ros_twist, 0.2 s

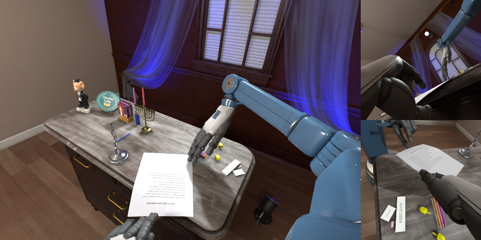R 649 -525 43, -29 -30 -91, -10 95 -28, 42, tips 79 148 106, 38 204 137, 6 217 145, -25 205 139, -57 175 121. L 421 -193 -7, 78 -42 -46, -45 13 -88, 25, tips 21 -34 177, 31 -99 178, 1 -62 105, -14 -57 94, -30 -56 85. Camera 129 -208 567, 82 -19 -54, -20 -98 3

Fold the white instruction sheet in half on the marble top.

right_twist: {linear: {x: 0.003, y: -0.006, z: -0.037}, angular: {x: 0.00, y: 0.00, z: 0.04}}
right_gripper: {position: 0.041}
right_thumb: {thumb_x: 0.000, thumb_y: 0.000, thumb_z: 0.000}
right_index: {index_x: 0.000, index_y: 0.000, index_z: 0.000}
right_middle: {middle_x: 0.000, middle_y: 0.000, middle_z: 0.000}
right_ring: {ring_x: 0.000, ring_y: 0.000, ring_z: 0.000}
right_little: {little_x: 0.000, little_y: 0.000, little_z: 0.000}
left_twist: {linear: {x: 0.000, y: 0.000, z: 0.000}, angular: {x: 0.00, y: 0.00, z: 0.00}}
left_gripper: {position: 0.025}
left_thumb: {thumb_x: 0.000, thumb_y: 0.000, thumb_z: 0.000}
left_index: {index_x: 0.000, index_y: 0.000, index_z: 0.000}
left_middle: {middle_x: 0.000, middle_y: 0.000, middle_z: 0.000}
left_ring: {ring_x: 0.000, ring_y: 0.000, ring_z: 0.000}
left_little: {little_x: 0.000, little_y: 0.000, little_z: 0.000}
